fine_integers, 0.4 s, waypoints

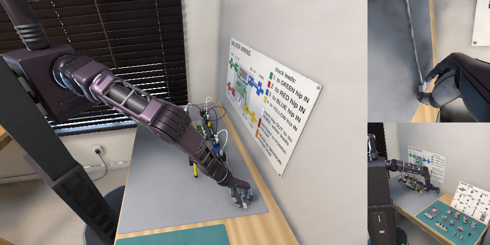R 210 -663 14, -40 -51 -77, 79 -61 0, 13, tips 13 21 104, 13 57 106, 5 37 62, -8 34 56, -18 33 50. Base. Camera -155 -695 646, 64 49 -60, 56 -83 -8
20993,-66300,1373,24223,11923,-8852,1290,1296,2149,10423,1285,5734,10558,549,3664,6225,-830,3367,5567,-1797,3292,4996,0,0,0

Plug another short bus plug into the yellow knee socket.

20932,-66332,1313,24140,12008,-8838,549,1296,2649,10423,1285,5134,10558,567,3674,6126,-835,3357,5472,-1778,3295,5006,4,0,1
